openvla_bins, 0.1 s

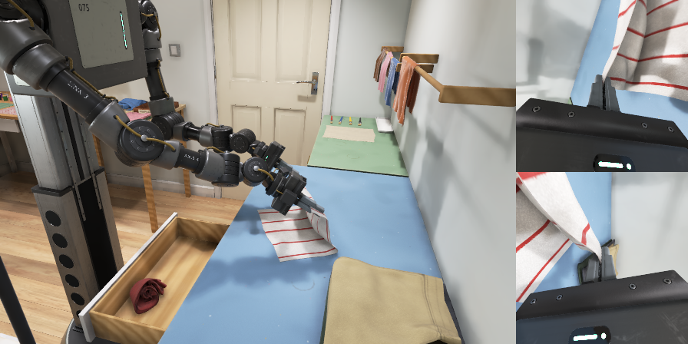R 168 107 913, 86 51 3, 49 -81 -31, 2. L 123 7 1113, 83 55 -9, -50 81 32, 2. Base. Camera 1410, 0 -91 -42

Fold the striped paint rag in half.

125 133 129 128 125 130 12 123 132 129 128 126 129 0 128 128 128
